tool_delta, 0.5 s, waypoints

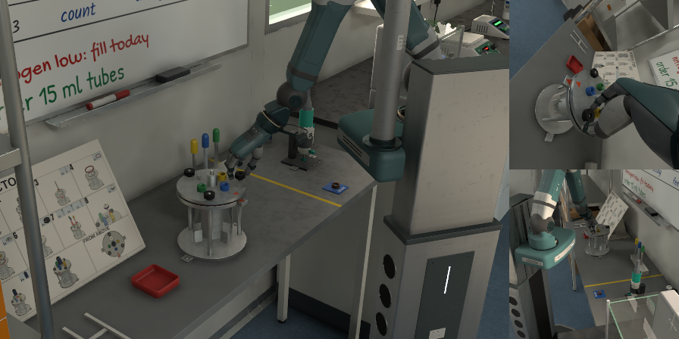R -20 761 1491, -17 95 26, -84 0 -54, 17, tips 15 24 124, 15 70 126, 7 43 74. Base. Camera 956, 1 45 89, 100 -2 0

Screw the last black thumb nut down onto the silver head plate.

R512481497490476477499t500500500i500500500m500500500 B500500500
